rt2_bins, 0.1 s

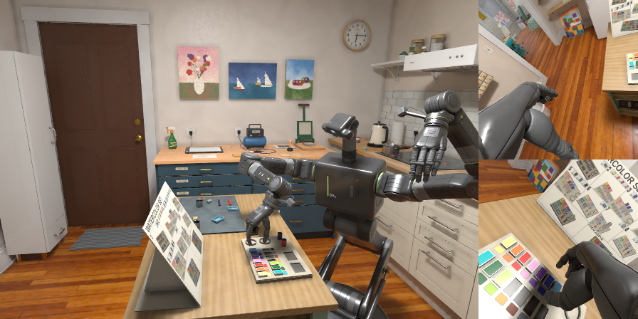R 597 -114 78, 2 3 -100, 91 -42 1, 28, tips 15 17 125, 16 77 126, 6 43 74, -10 41 65, -21 39 59. L 414 342 398, 0 0 -100, -100 0 0, 96, tips 15 12 123, 21 -106 124, 4 -106 125, -13 -107 122, -28 -104 102. Base. Camera 1378 493 632, -72 -65 -23, -67 74 0

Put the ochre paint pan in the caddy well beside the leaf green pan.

0 126 110 127 128 128 142 181 128 128 128 128 128 128 128 128 128 128 128 129 128 128 128 128 128 128 128 128 128 0 128 128 128 128 128 128 128 128 128 128 128 128 128 128 128 128 128 128
